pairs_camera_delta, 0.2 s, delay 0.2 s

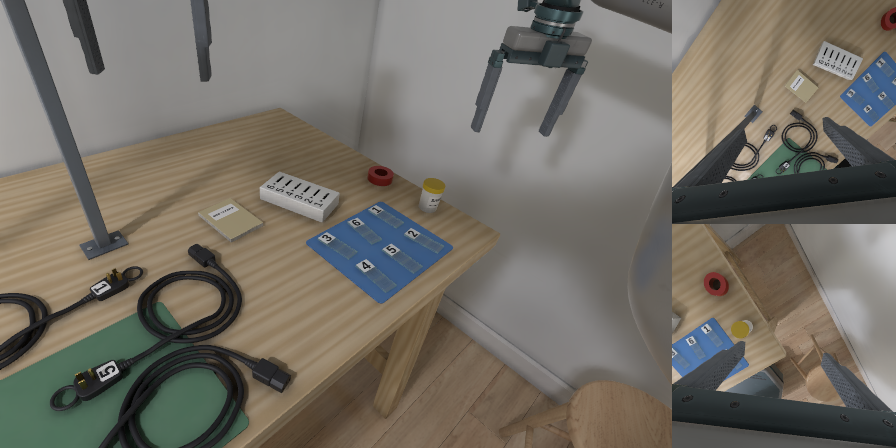R 335 -186 736, -9 78 62, 99 3 11, 128. L -246 -210 514, -9 78 62, 99 3 11, 128. Camera 1262, 10 -77 -62

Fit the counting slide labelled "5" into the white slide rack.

R: position x=-1 y=+0 z=+0 rotation rx=+0.1 ry=-0.1 rz=+0.1 | L: position x=+85 y=+34 z=+24 rotation rx=-4.6 ry=-2.4 rz=-4.9 grip=-27
